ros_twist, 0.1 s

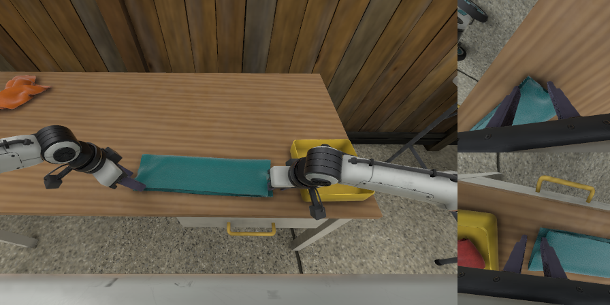R 414 -150 788, 29 11 -95, -5 99 10, 30. L 432 301 790, 19 -15 -97, 65 76 1, 60. Base. Head 0 55. Camera 143 0 1351, 58 0 -81, 0 -100 0

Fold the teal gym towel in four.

right_twist: {linear: {x: -0.001, y: 0.001, z: 0.089}, angular: {x: 0.00, y: 0.00, z: 0.00}}
right_gripper: {position: 0.037}
left_twist: {linear: {x: 0.006, y: 0.001, z: 0.045}, angular: {x: 0.00, y: 0.00, z: 0.00}}
left_gripper: {position: 0.060}
cmd_vel: {linear: {x: 0.000, y: 0.000}, angular: {z: 0.00}}
head: {pan: 0.00, tilt: 0.00}
